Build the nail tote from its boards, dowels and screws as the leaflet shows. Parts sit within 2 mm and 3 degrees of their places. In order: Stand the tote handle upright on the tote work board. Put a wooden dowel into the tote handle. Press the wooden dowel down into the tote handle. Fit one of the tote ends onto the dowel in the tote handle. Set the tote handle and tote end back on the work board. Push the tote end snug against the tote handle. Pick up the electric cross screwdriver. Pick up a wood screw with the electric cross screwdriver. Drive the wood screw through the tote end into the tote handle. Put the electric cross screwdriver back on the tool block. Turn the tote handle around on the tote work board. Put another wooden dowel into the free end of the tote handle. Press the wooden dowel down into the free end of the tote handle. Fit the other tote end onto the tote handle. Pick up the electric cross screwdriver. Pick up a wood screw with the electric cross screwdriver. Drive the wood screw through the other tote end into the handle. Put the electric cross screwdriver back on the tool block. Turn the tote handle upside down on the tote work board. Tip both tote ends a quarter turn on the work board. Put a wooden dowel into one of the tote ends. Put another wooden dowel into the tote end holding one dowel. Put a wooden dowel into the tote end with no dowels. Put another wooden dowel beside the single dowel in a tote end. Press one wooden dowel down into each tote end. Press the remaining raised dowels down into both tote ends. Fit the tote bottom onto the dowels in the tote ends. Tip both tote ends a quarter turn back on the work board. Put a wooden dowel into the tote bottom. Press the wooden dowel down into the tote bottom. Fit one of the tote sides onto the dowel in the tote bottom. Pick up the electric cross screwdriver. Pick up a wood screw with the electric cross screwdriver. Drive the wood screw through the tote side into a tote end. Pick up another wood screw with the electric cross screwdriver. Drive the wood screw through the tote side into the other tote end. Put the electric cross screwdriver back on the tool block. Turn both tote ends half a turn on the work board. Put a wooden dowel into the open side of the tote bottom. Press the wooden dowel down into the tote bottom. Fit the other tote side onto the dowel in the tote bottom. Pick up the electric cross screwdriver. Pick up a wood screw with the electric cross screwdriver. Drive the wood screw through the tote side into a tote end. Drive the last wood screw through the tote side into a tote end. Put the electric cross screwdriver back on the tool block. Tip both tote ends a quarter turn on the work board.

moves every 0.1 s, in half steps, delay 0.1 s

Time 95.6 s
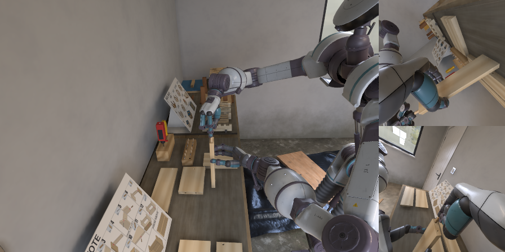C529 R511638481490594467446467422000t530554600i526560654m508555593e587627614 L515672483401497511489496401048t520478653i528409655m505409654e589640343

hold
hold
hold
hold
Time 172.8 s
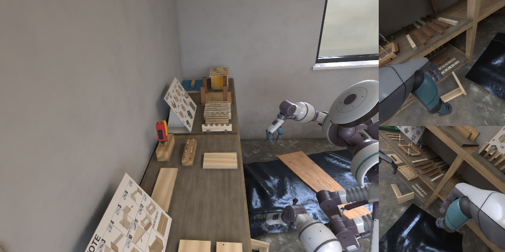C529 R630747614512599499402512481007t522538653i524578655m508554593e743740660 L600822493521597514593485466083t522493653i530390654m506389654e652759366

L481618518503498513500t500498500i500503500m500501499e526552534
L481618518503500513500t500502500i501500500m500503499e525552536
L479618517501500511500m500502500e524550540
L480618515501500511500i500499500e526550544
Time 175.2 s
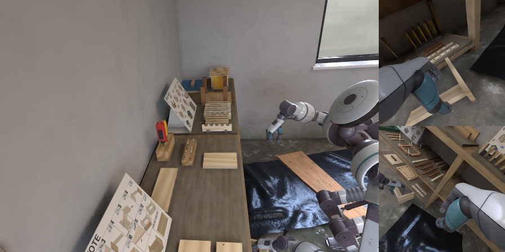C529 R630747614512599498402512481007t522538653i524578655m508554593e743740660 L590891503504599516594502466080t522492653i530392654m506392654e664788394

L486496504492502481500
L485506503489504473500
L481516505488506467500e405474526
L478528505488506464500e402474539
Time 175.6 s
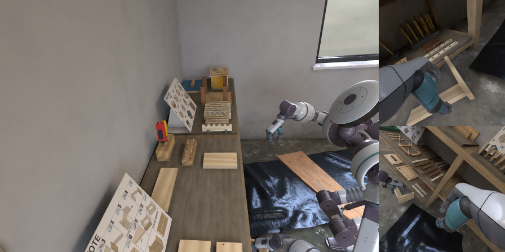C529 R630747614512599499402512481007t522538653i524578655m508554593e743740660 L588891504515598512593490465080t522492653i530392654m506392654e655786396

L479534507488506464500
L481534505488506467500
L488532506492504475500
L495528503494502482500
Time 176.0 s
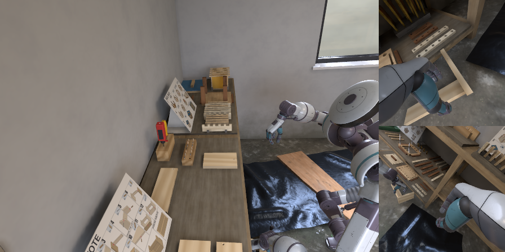C529 R630747614512599499402512481007t522538653i524578655m508554593e743740660 L586897505538593503586466463080t522492653i530392654m506392654e638782405

L502522501
L503514500
L506508499
hold
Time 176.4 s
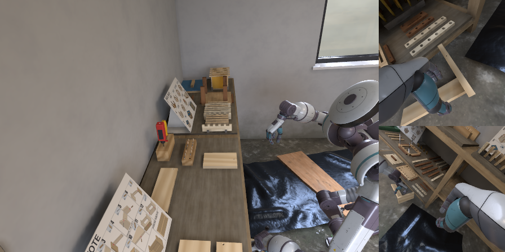C529 R630747614512599499402512481007t522538653i524578655m508554593e743740660 L586902505545589500583458463080t522492653i530392654m506392654e635782410

hold
hold
L501506498t500498500i500502500
L503510500t500493500i500505500m500502500
L507518501500500497500t500498500i500502500m500501500
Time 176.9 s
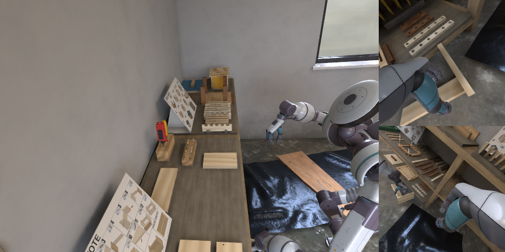C529 R630747614512599498402512481007t522538653i524578655m508554593e743740660 L586902505545589500583459463080t522492653i530392654m506392654e635783410

L510522500m500502500
L513524500498500496500m500501500
L513522500
L509518502
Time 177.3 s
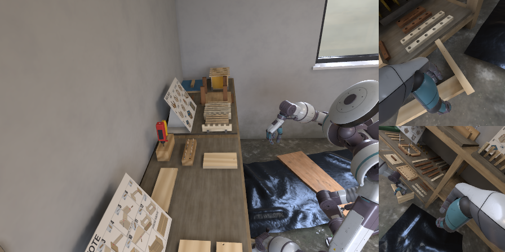C529 R630747614512599498402512481007t522538653i524578655m508554593e743740660 L588906505547589500582457463075t522489653i530394654m506393654e636784413

L507514501498502499500
L503508500
hold
hold
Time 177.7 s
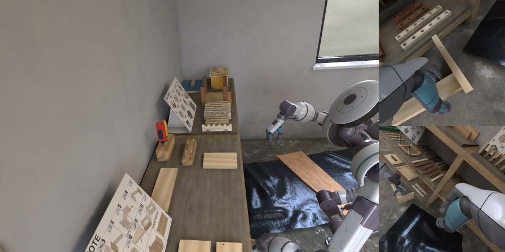C529 R630747614512599499402512481007t522538653i524578655m508554593e743740660 L589909505548588499581455463075t522490653i530394654m506394654e636785415

Lt500498500i500502500m500502500
Lt500495500i500506500m500505500
Lm500505500
Lt500495500i500505500m500505500
Lt499496500i500505500m500505500
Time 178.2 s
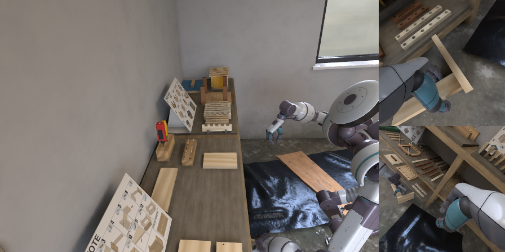C529 R630747614512599498402512481007t522538653i524578655m508554593e743740660 L589909505548588499581455463066t522486653i530399654m506398655e636785415

Lt499496500i500505500m500505500
Lt500496500i500505500m500505500
Lt500496500i500505500m500505500
Lt500496500i500505500m500505500
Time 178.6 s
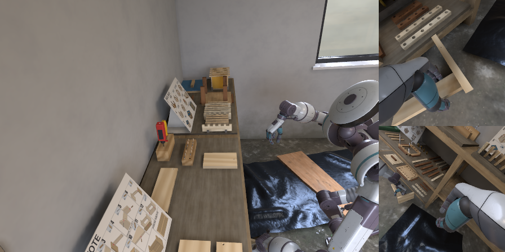C529 R630747614512599498402512481007t522538653i524578655m508554593e743740660 L589909505548588499581455463056t521481653i530405654m506404655e636785415

Lt500496500i500499500m500501500
L500500500t500496500
Lt501486498i500509499m500505499
Lt502471494i500520496m500511497
Lt504459488i500528493m500516495
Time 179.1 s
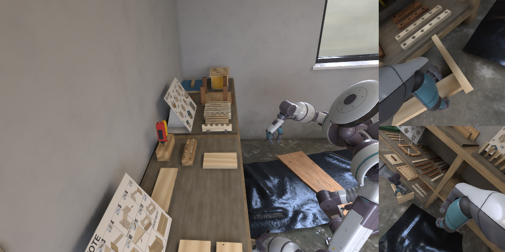C529 R630747614512599498402512481007t522538653i524578655m508554593e743740660 L589909505548588499581455463052t521478653i530406654m506405655e636785415

hold
Lt504459487i500528493m501516495
Lm501516496
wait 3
L500500500502498504500
L502502501502498507500
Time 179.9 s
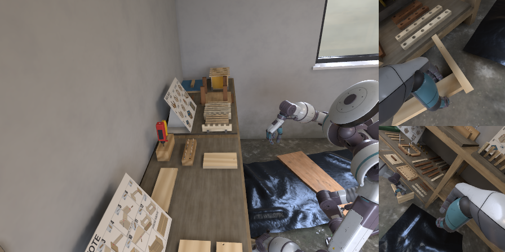C529 R630747614512599498402512481007t522538653i524578655m508554593e743740660 L589909505547588499582456463048t522476653i531408654m506407655e636785415

L503504500504498511500e513502484
L504504498506498515500
L507504498506496518500
L506504499508496519500
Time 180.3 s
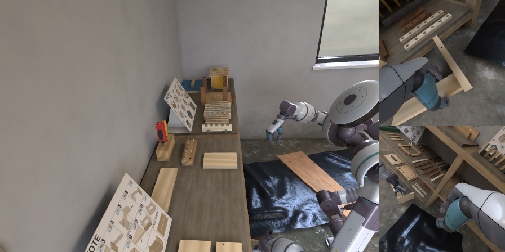C529 R630747614512599498402512481007t522538653i524578655m508554593e743740660 L589910505540592502586464463048t522477653i531408654m506408655e639786412

L506504499508496519500
L506504499508498519500
L506504499508496519500
L506502499508496519500
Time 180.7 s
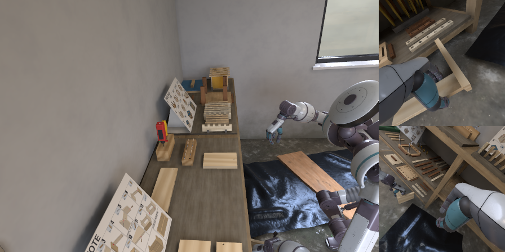C529 R630747614512599498402511481007t522538653i524578655m508554593e743740660 L590910505528596507590477464048t522477653i531408654m506408655e646788408

L507502501508496519500e547516492
L506502502507498521500
L504502501507496521500
L504502501508496519500
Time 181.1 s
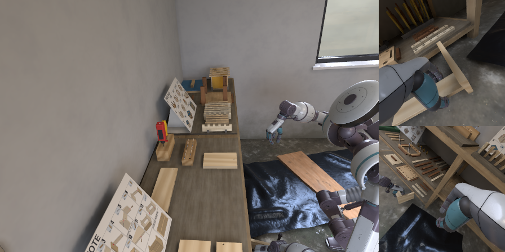C529 R630747614512599498402511481007t522538653i524578655m508554593e743740660 L590911505515598512593490465048t522477653i531408654m506407655e656791406

L504502501505498517500
L503500500503498513500
L502500501502498507500
L500500500
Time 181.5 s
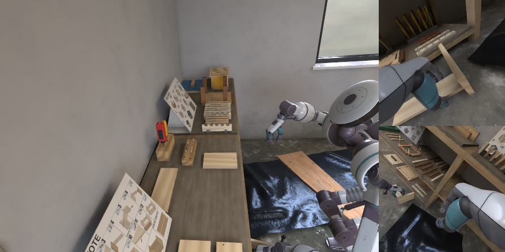C529 R630747614512599498402512481007t522538653i524578655m508554593e743740659 L590911505506599515594500467048t522477653i531408654m506407655e666795407

hold
hold
L500494500
L500490500
L503484500
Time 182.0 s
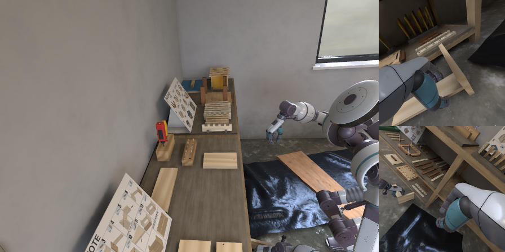C529 R630747614512599498402512481007t522538653i524578655m508554593e743740660 L591911505505599516594500467048t522477653i531408654m506407655e667795407

L507480498
L515480497
L521482496
L522486498
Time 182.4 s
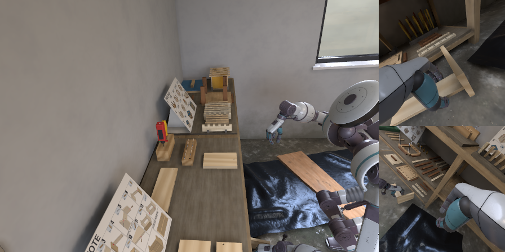C529 R630747614512599498402512481007t522538653i524578655m508554593e743740660 L593908504505599516595500467048t522477653i531408655m506407655e668795405

L516488500e509496489
L508494499e502498494
L503496500e500498497
L501498498502500501500e501500498
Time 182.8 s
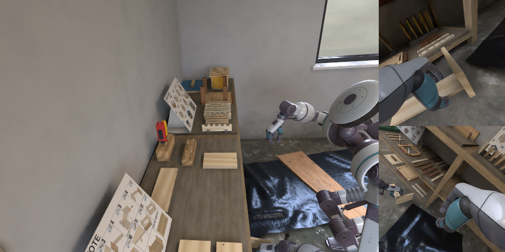C529 R630747614512599498402512481007t522538653i524578655m508554593e743740660 L595906504505599516594500467048t522477653i531408655m506407655e670794403

hold
L500498500
Lt505459487
L500490500504500501500
L503478500510498498500
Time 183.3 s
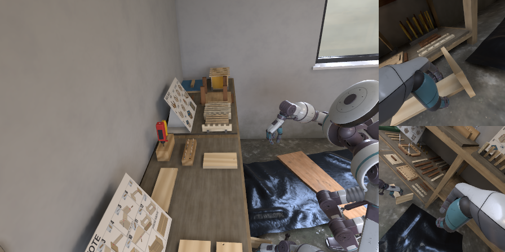C529 R630747614512599498402512481007t522538653i524578655m508554593e743740660 L596906504505599516594501467048t522477653i531408655m506407655e670794402

L507460498519496495500
L514438498530494491500
L518422497537494489500
L521414496541494487500
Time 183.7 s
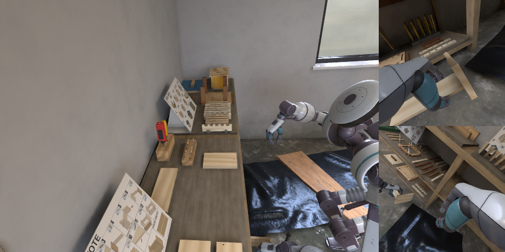C529 R630747614512599498402512481007t522538653i524578655m508554593e743740659 L597899505507596527595501470048t523476653i531408655m506407655e672791396

L520412498544492487500
L520412498547492486500
L520412498547492489500
L521414496547492489500
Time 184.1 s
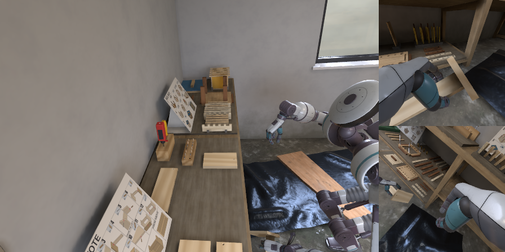C529 R630747614512599498402512481007t522538653i524578655m508554593e743740659 L600884505513585550597501474048t523476653i531408655m506408655e674784384

L521414499547492489500
L520416501546492491500
L522416502546492491500
L522416502546492491500
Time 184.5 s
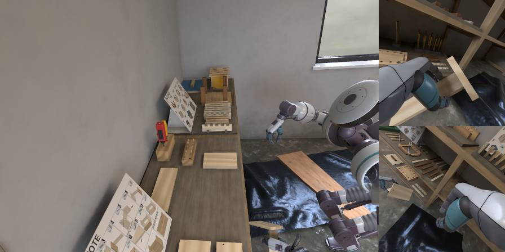C529 R630747614512599498402511481007t522538653i524578655m508554593e743740659 L605863506514562577598501481048t523476653i531408655m506408655e679778375

L522416502547492492500
L522418502546492494500e540498491
L519418502548492495500e542502495
L519418502548492495500
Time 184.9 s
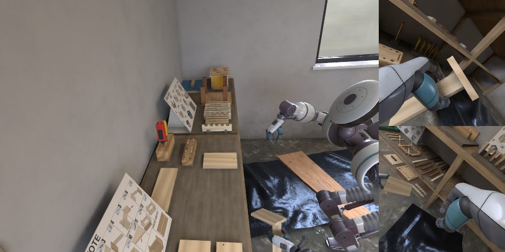C529 R630747614512599498402512481007t522538653i524578655m508554593e743740659 L609846507512534593599500487048t523476653i531408655m506408655e686776372

R500500500501500498500 L516414503544492497500
L513410503537490496500
L512402504527490499500
L507396503516490500500
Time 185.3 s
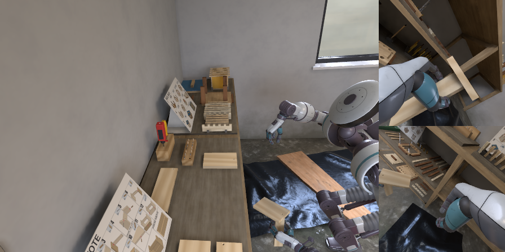C529 R630747614513599499403512481007t522538653i524578655m508554593e743740660 L612827508507506600600500493048t523476653i530408655m506408655e694776371

L504388501507490501500
L502386501504490501500
L503386500503490500500
L503392503502490501500t503459487i499528492
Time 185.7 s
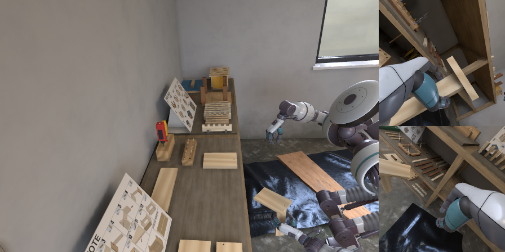C529 R630747614513599499403512481007t522538653i524578655m508554593e743740660 L613806508500500600600500500048t523476653i530408655m506408655e705774370

L504408501502490501500
L502432501
L500460500503496503500
L500482500
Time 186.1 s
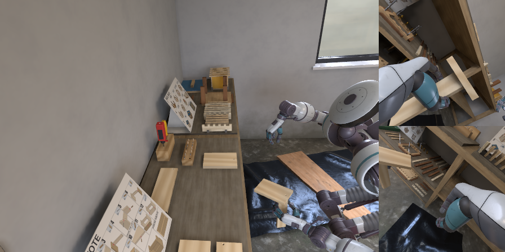C529 R630747614513599499403512481007t522538653i524578655m508554593e743740660 L613788508494500600600499506048t523476653i530408655m506408654e717775372

hold
hold
hold
hold
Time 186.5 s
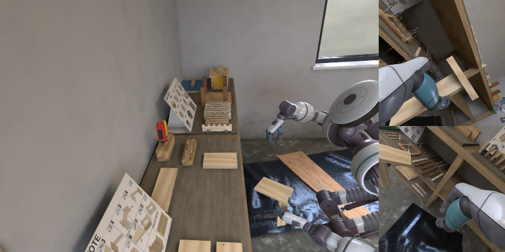C529 R630747614513599499403512481007t522538653i524578655m508554593e743740660 L613785508493499600600500507048t523476653i530408655m506408654e718775373

R500496500 L500494500t502459488
R501490498e501492498 L500488500e502492501
R501480498e503482500 L500480500e502482501
R503474500e506472499 L500472500e500474500
R502468501e504464501 L500468500e498468499
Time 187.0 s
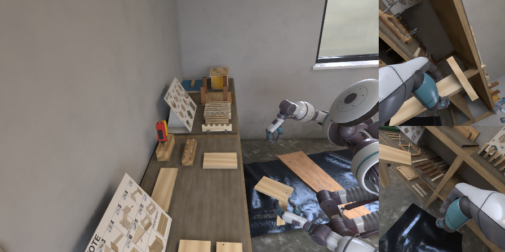C529 R630745614513599499403512481007t522538653i524578655m508554593e743738660 L613783508493499600600500507048t522477653i530408654m506408654e719774373

R500462500499500502500e506456502 L500460500e498462499
R499454502e505448504 L500454500e498458499
R500450500e501446506 L500448500e500456500
R500444500e497444507 L500442500e502456501
